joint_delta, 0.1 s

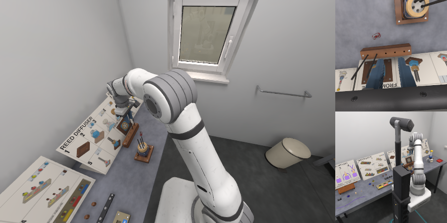R joints -58 34 84 0 62 149, 379 503 252, 0 -1 -100, -100 1 0, 24. Torso joints 512. Base. Camera 3 169 766, 68 17 -71, 24 -97 0

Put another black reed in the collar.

R512569385499543488500
